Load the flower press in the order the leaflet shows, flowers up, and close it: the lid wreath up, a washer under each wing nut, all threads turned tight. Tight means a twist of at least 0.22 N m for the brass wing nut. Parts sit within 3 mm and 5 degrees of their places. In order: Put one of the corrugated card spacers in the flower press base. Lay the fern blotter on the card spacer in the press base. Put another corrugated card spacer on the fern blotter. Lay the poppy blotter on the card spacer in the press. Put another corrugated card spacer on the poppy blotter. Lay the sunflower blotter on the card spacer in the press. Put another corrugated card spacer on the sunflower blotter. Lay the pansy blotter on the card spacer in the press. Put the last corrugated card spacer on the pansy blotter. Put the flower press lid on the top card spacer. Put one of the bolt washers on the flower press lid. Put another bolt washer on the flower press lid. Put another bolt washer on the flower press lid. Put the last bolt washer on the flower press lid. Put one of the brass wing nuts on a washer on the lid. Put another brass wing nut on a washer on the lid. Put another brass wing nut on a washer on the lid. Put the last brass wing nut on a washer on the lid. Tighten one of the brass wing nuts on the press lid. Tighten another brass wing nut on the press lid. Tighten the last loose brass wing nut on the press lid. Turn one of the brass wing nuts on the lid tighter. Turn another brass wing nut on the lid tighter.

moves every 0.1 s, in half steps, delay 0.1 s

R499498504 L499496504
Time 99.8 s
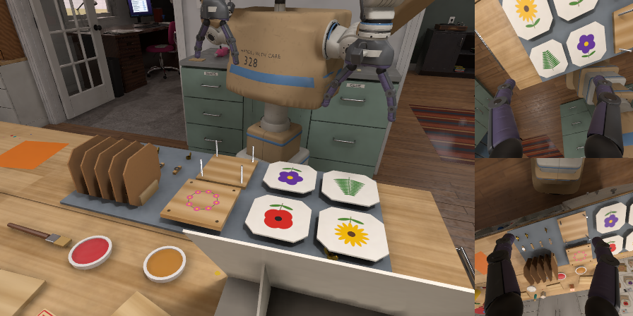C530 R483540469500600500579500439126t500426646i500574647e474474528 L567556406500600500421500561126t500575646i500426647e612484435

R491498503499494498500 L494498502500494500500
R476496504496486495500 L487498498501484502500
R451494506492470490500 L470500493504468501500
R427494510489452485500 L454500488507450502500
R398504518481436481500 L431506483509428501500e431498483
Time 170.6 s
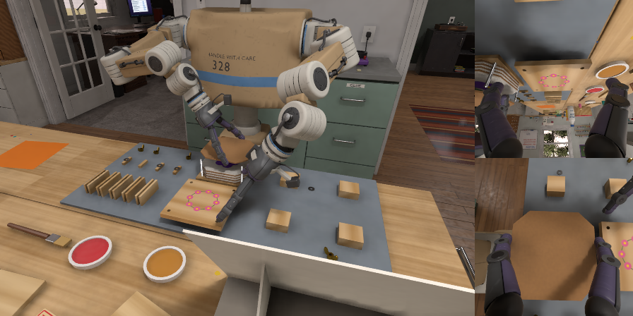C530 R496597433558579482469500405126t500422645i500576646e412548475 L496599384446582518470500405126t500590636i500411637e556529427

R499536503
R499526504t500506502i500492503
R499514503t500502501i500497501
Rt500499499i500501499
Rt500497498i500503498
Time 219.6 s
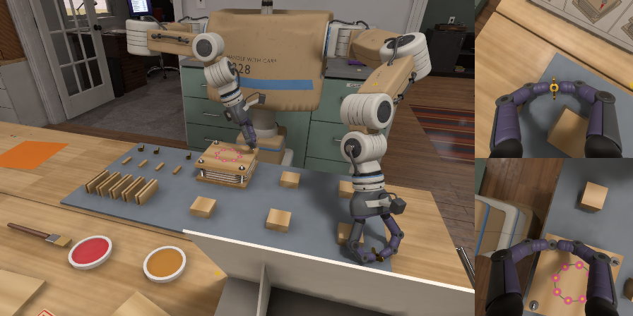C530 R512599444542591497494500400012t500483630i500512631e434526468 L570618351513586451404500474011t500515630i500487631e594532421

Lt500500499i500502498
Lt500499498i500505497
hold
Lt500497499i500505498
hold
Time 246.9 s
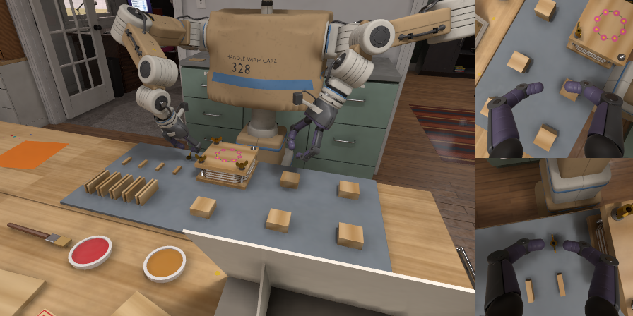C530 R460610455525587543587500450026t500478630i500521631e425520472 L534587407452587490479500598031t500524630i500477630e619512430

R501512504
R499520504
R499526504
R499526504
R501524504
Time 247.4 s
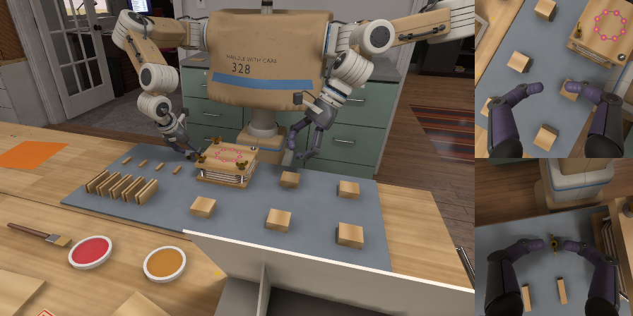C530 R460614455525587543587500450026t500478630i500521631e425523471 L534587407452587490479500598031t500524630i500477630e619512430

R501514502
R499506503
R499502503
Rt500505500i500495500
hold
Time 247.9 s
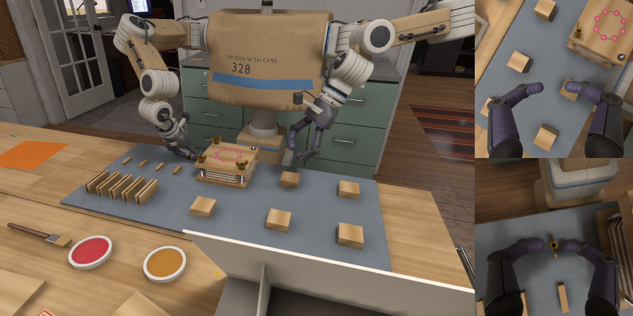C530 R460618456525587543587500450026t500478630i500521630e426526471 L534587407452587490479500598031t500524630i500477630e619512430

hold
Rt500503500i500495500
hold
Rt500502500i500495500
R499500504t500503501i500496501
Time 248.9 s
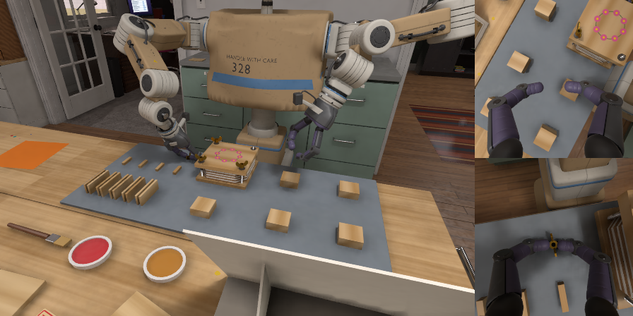C530 R460618455525587543587500450010t500486630i500513631e426526471 L534587407452587490479500598031t500524630i500477630e619512430

Rt500501498i500496497
Rt500502498i500495497
hold
hold
hold
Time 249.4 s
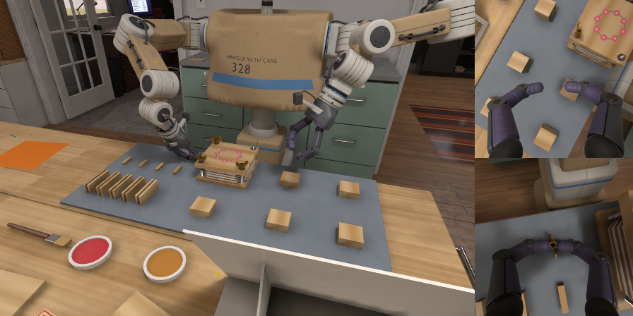C530 R460618456525587543587500450008t500486629i500511630e426526471 L534587407452587490479500598031t500524630i500477630e619512430

hold
R499494503
R499488503
R499482503t500502500i500497499
R499480504t500501500i500498500
R501476504
R507468502500504500500
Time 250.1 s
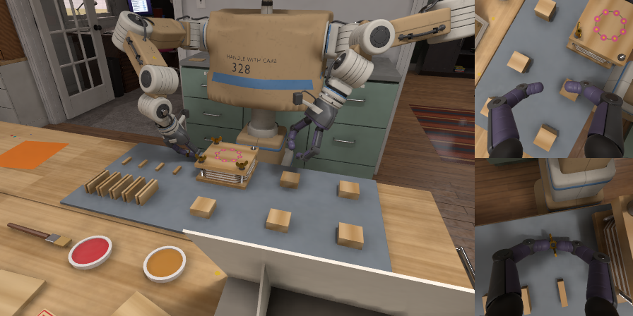C530 R460615456525587543587500450009t500486630i500511630e425524471 L534587407452587490479500598031t500524630i500477630e619512430

R516450499499512503500t500502499i500497498
R530434496497522503500e492464513
R547430490497532503500
R563432487497542503500
R575444485496552501500
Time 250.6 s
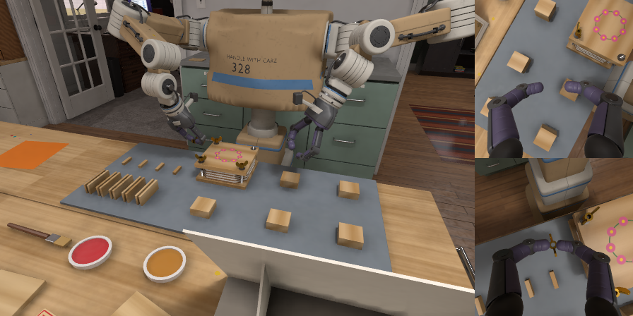C530 R468601453530588536576501435009t500486630i500511630e422517474 L534587407452587490479500598031t500524630i500477630e619512430

R585458482497558499500
R590476480499560496500i500496499
R596488478501562496500t500503499e507528489
R594500479502554493500i500495498
R587510481501544491500
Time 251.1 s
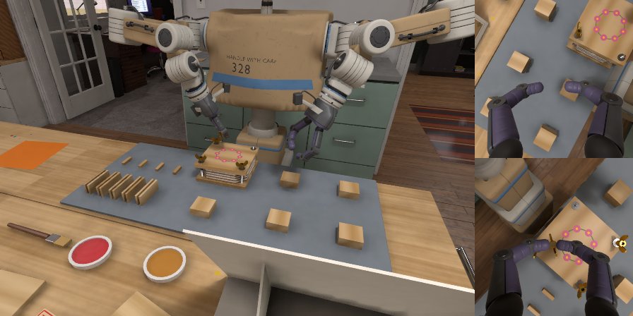C530 R492593447544589515532500405008t500486630i500511631e421520474 L534587407452587490479499598031t500524630i500477630e619512430

R567518486502530493500t500503499i500494497
R547518490501520496500
R524512496
R509504501i500496498
R501500502t500502499i500497498
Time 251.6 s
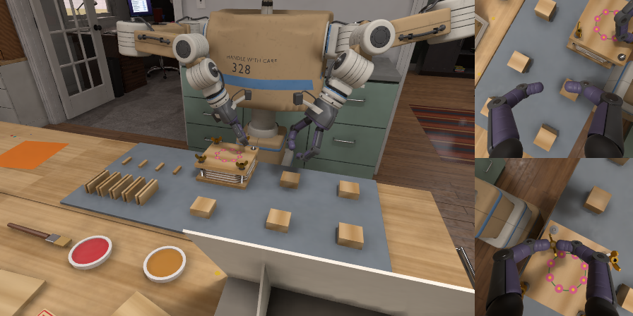C530 R506597444549587507513500401008t500486630i500511631e427527470 L534587407452587490479499598031t500524630i500477630e619512430

hold
hold
R504500505
R510502505
R518502504
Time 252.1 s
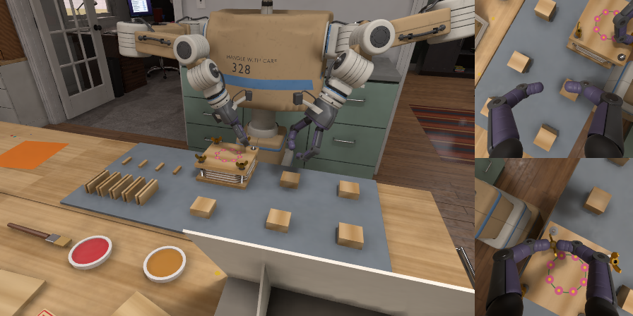C530 R507597444549587506513500401008t500486630i500511631e427528470 L534587407452587490479500598031t500524630i500477630e619512430

R523504505
R523506505
R518506504
R510504505
R501502504
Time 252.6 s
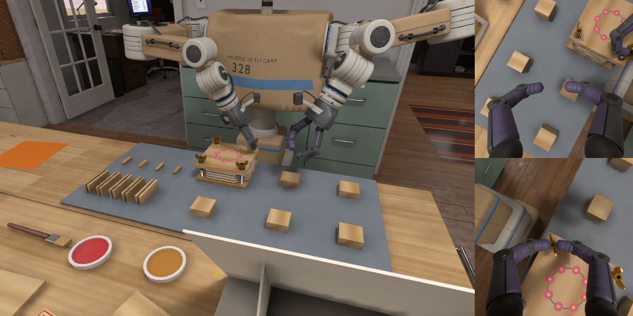C530 R512599444549587507513500401008t500486630i500511631e431529468 L534587407452587490479499598031t500524630i500477630e619512430

hold
R499498503
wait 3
R499498503
R499500503
R499502503
R499504503
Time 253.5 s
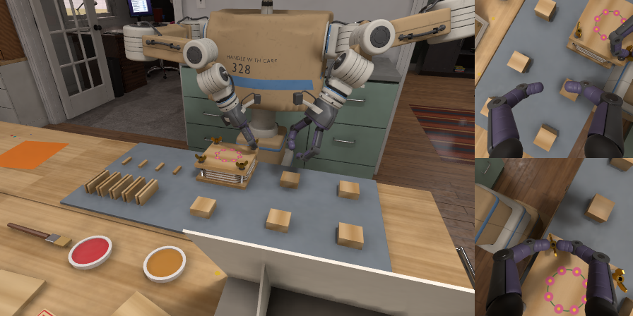C530 R512600444549587506513500401008t500486630i500511631e431530468 L534587407452587490479499598031t500524630i500477630e619512430

R499506503
hold
Ri500498499 L497498503500498500500t500494500i500505500
Rt500501500i500499500 L493498504506488500500
Rt500499500i500501500 L485498507516474499500
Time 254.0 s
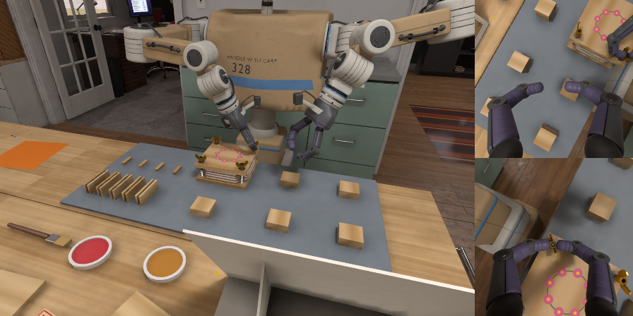C530 R512601444549587506513500401008t500486630i500511631e431531468 L533587407452587490478499598029t500523630i500477630e619512430

R499498503t500496500i500503500 L475500508528450497500t500501500i500501500
Rt500499500i500500499 L465504510539428495500t500500499i500503498
R499494503t500498500i500502500 L458504512542414494500t500502500i500501500
R499488503t500499500i500504500 L453504516546402493500t500499500i500504499e418492483
R497478505496494499500 L453504516544398493500t500500501i500500501
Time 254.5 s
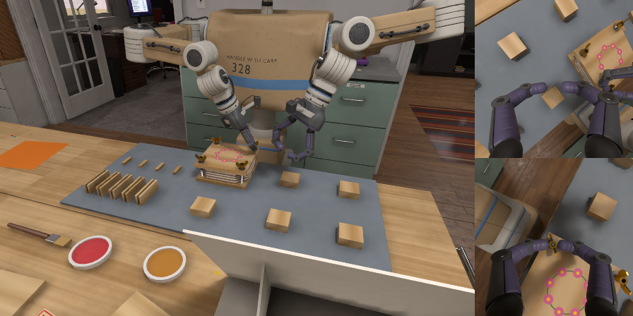C530 R512601444549587506513500401013t500484630i500513631e431531468 L528588409457590492441479578021t500519629i500482630e607512426

R492468507488484502500 L452504514540396495500t500497499i500503499
R484466508477462506500e497456503 L450506515540392493500t500499500i500501500
R476470510465442508500e494448508 L450510515537392492500t500497499i500504499
R467480513457422510500e495450510 L452510514533392491500t500500501i500499501
R461488515451408512500e496454512 L453512516528392490500
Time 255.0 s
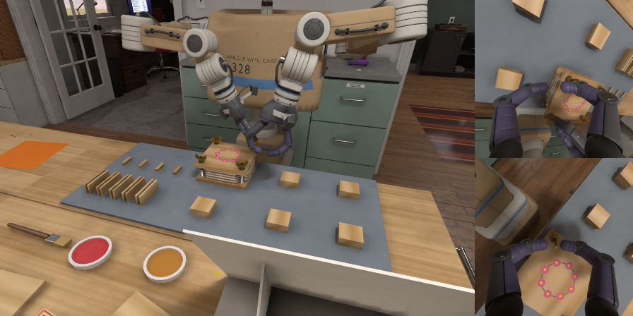C530 R509595445545589504538485409018t500483630i500517631e430522469 L514591412472596495407471477016t500518629i500485629e586512424

R461494515452402514500e498454511 L455510515524396490500e415502518
R459496516453396516500 L458512514522400490500i500498501e417496524
R459496516456396519500 L468506511516422492500e436496522
R459498516458394520500 L477504508511442494500e451504517
R461500515463394523500 L489500504503468497500e472504510
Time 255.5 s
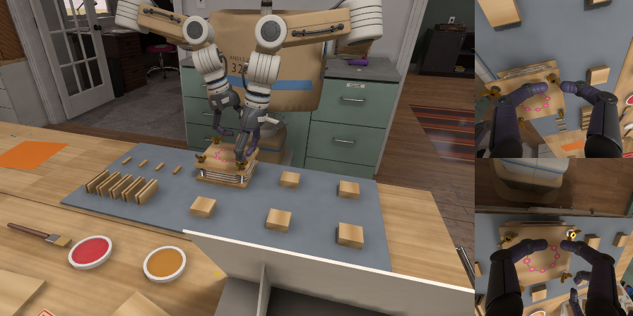C530 R498594449532595499594469484018t500483630i500517631e429510473 L503595415485599497461491409018t500518630i500483630e566513428

R461502515468394524500 L497500503500488500500
R463502515470394525500 L501498502500496500500
R465502514474400524500
R468502513480412522500
R476500510487434517500
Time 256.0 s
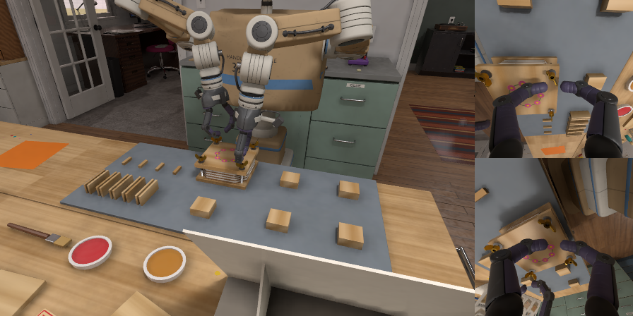C530 R487595452516598492566496575018t500483630i500517631e431501476 L501595415487599497475494403018t500518630i500483631e562514429

R485500507494458513500
R493498504496478508500
hold
R501498502
hold
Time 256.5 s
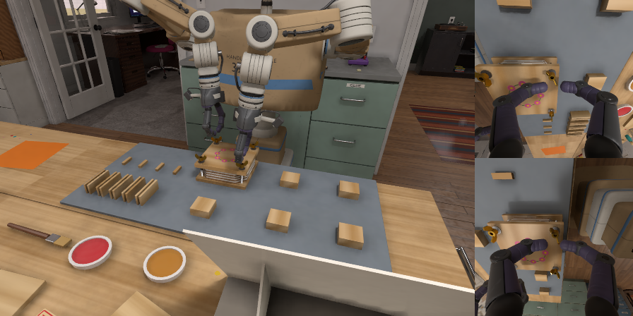C530 R483595453509599490536506593018t500483630i500517631e432499477 L501595415487599497475494403018t500518630i500483631e562514429

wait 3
L503498503
R503496501 L505498503
hold
R503498501
hold
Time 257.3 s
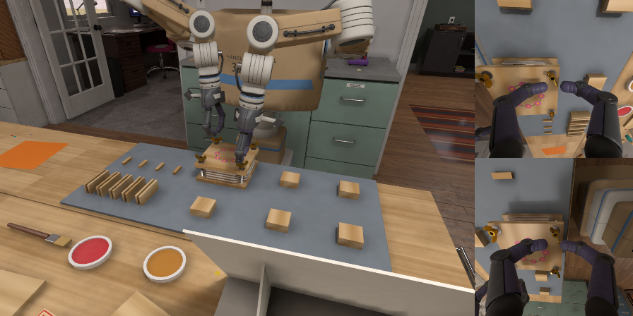C530 R483595453509599490536506593018t500483630i500517631e432499477 L502595416487599497475494403018t500518630i500483631e563514429

L501498502
R501500502 L501502504
R501508502 L501508504500498500500
R501514504 L501512504
R501516504e503508495 L501514504
R499514503 L501514504
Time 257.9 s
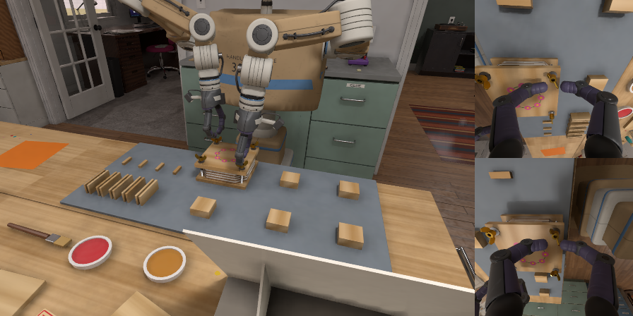C530 R483597453509599490536506593018t500483630i500517631e432500476 L502597416487599497476494403018t500518630i500483631e562515429

R501510502 L501512502
R501508502501522497500 L501508502496522501500
R501506502506560494500 L501504502491564499500
R501502502508588491500 L501500502487596498500
R501500502509596490500e494512496 L501498502484606497500
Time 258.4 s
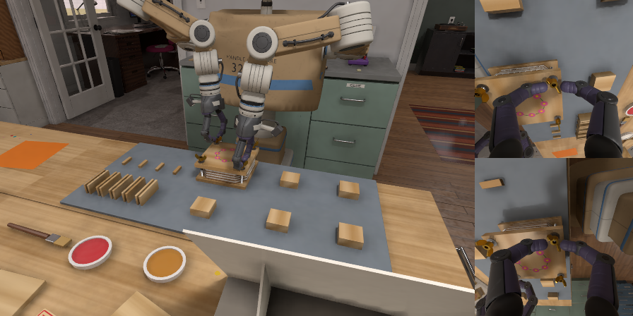C530 R483600453509599490554503584018t500483630i500517631e432503475 L502601416486599497456491411018t500518630i500483631e562516428

R501498502509598489500 L501498504484606497500
R503498501509598490500 L503498501487606498500
R503498501509600490500 L503498501487608498500t500499500
R503498501509598490500e495510497 L503496501484606497500e490474514
R501498502509598490500 L501498502484606497500
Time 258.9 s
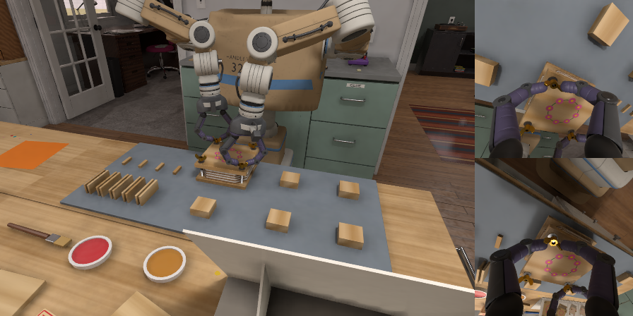C530 R483601453509599490599492510018t500482630i500518631e431506474 L501601416486599498402486488019t500518630i500483631e561510430

R501496502509598490500i500499499 L501498502486606496500
R501498502509600489500 L503498503486608496500
R501498502509602489500e497510499 L503496503484608497500i500501499
R501498502509600490500 L503498503485608499500e496492506
R503496501509600490500 L503498501487608498500i500501500
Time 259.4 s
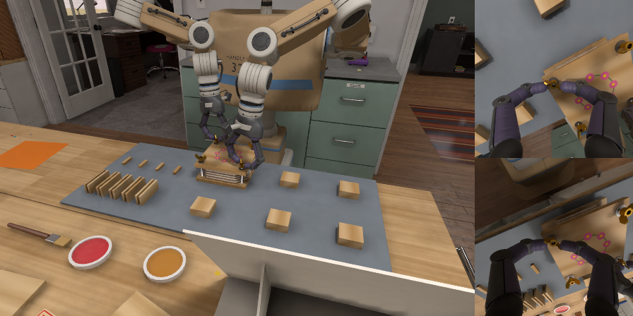C530 R483601453510599490568486428018t500482630i500517630e429509473 L501601416487599497435494576019t500518630i500482631e559504435

R503496501504552494500 L503498501493558498500
R503496501497464503500i500499500 L503496501504468501500
R503494503491402510500t500501499 L503494501512402504500
R503492501487382513500e504484505 L503492501516380505500
R501488502487378513500e504478507 L501488502516376503500
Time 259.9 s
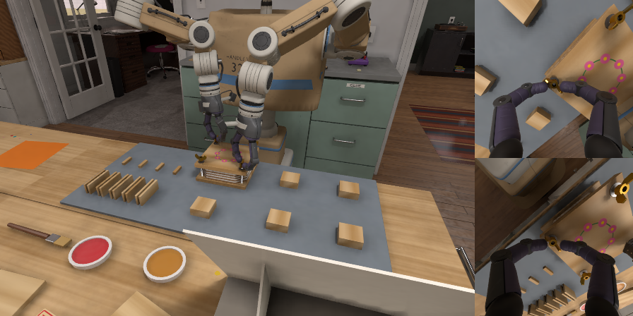C530 R483601453510599490561486422018t500482630i500517630e429509473 L502601416486599497446495584017t500517630i500483631e559504434

R501484502487378513500i500501500e505476509 L501484502516378503500
R501482502487378513500 L501482502516378503500
R501484502488378515500 L501484504518380502500
R501486502490378514500 L501488502516378503500
R501492502489380512500e506484506 L503494501516380503500e502518493
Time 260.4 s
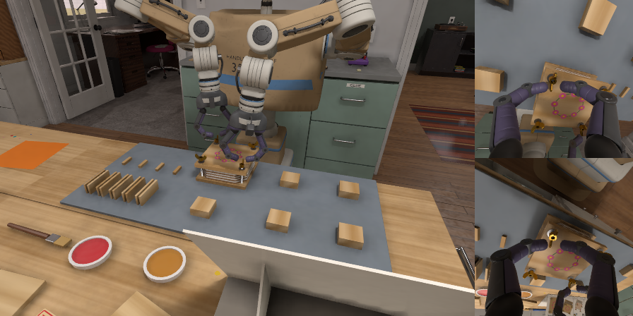C530 R483598453510599489599492512018t500483630i500517630e431503476 L502598416486599497401486497017t500517630i500483631e562509431

R501496502487378513500e508484506 L503496501516378503500
R501496504487380513500 L501496504516382503500
R501498504487380513500 L501498504516380505500e498520494
R501498502487378513500 L501498502516378505500e497506499
R503500501489380512500 L501500502516380503500
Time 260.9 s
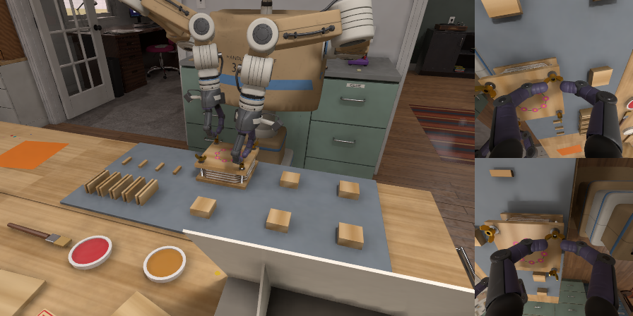C530 R483597453510599490522508597018t500483630i500517630e432499477 L502597416486599497470493405017t500517630i500483631e563514429

R501504502488380515500e513490500 L501504504518380502500e494508500
R501510502487376513500 L503512503518378504500e494504502
R501514502487376513500 L501514502516378505500e497510499
R501514502 L501514502e497518497
R501510502501526497500 L503510501496524499500
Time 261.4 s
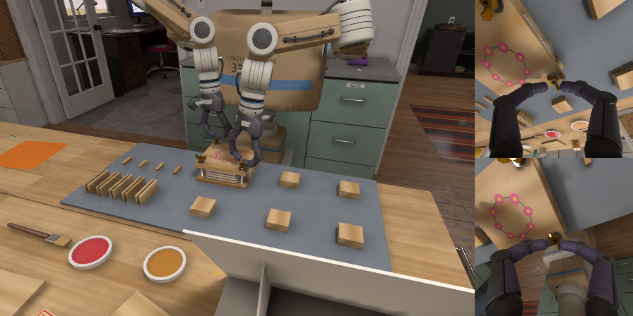C530 R483599453509599490422513561018t500483630i500517630e435497477 L501599416486599497572508431017t500517630i500483631e562516428

R501506502509592490500 L503506501489588498500
R501500502511614488500e492514494 L501500502484612497500
R501498502511618488500 L501496504484616497500
R501498502511616488500 L501496504484616497500
R503498501511618488500 L503498501484616497500
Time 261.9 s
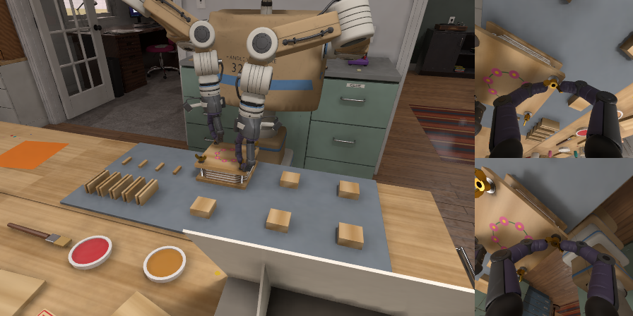C530 R483601453509599490466513593018t500483630i500517630e434500476 L501601416486599497527501404017t500517630i500483631e562513429

R503498501511616488500i500499500e494514496 L503498501484614497500
R503498503511618488500 L503496501482616498500
R503498503513616487500 L503496501482616498500
R503496501513614487500i500499500e494514496 L503498501484614497500
R501498502511616490500 L501498502484614497500i500499500
